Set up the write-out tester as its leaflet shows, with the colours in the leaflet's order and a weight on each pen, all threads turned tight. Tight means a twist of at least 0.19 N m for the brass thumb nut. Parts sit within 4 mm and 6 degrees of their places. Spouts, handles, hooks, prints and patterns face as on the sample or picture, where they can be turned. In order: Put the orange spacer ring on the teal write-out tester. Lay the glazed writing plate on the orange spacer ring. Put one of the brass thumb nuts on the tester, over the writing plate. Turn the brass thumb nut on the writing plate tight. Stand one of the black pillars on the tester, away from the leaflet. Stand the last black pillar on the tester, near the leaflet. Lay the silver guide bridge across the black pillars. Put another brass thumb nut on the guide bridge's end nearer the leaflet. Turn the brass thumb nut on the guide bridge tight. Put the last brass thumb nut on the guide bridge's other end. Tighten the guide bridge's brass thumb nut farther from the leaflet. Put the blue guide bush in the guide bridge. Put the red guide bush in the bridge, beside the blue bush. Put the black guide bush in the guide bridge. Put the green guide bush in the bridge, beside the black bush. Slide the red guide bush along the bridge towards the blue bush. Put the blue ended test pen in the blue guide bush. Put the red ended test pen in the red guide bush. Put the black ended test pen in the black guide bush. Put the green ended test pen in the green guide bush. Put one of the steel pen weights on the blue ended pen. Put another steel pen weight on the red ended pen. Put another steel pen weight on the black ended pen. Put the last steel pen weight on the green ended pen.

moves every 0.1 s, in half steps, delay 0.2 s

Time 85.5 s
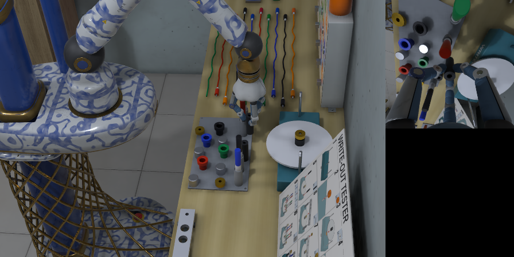C543 R527800577501600500598499478016t500484646i514508646m486508646e467683591

R543468520500462500500
R541470520500462500500
R543470518500462500500
R543470518500462500500
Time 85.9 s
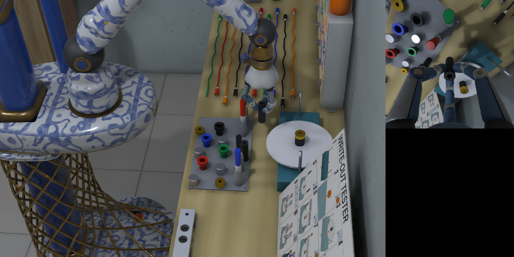C543 R536793581501600500600499507016t500484646i514508646m486508646e469685590

R543470520500462500500
R543470520500462500500
R543470520500462500500
R543472520500464500500
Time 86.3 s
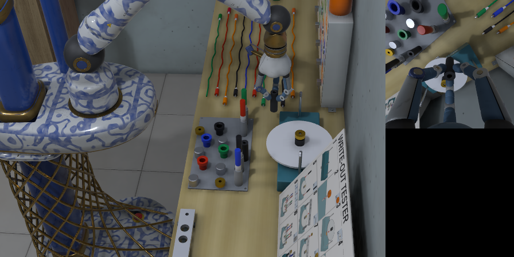C543 R545786585500600500594500535016t500484646i514508646m486508646e473688590

R543472520502464498500
R545472519502462498500
R545472519500462500500
R543476520500462500500
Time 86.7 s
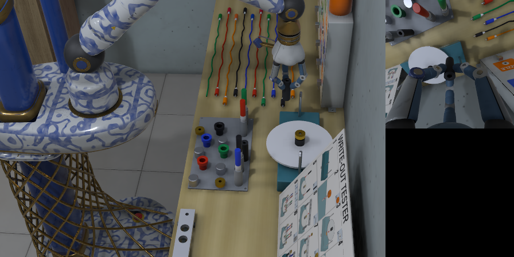C543 R555780590501600500581499559016t500484646i514508646m486508646e477693590

R541486518500466500500
R532496516500472500500
R520506508500484498500
R507512503
